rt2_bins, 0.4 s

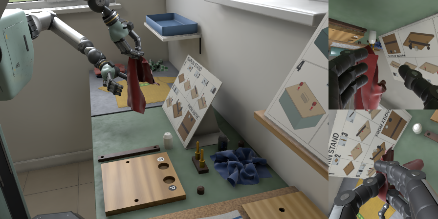R 544 64 367, 50 8 -86, -64 -63 -44, 0, tips 0 -6 145, 23 -4 144, 0 9 150, -23 -4 144. L 468 223 172, 57 -66 -49, 75 66 0, 46, tips 0 33 145, 23 -31 147, 0 -31 146, -23 -31 147. Base. Camera 561 -1077 662, 6 90 -43, 99 -9 -6

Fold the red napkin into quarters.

0 127 128 116 127 131 128 255 128 128 128 128 128 128 128 128 128 128 128 128 128 127 122 125 126 127 161 128 128 128 128 128 128 128 128 128 128 128 128 128 128 128
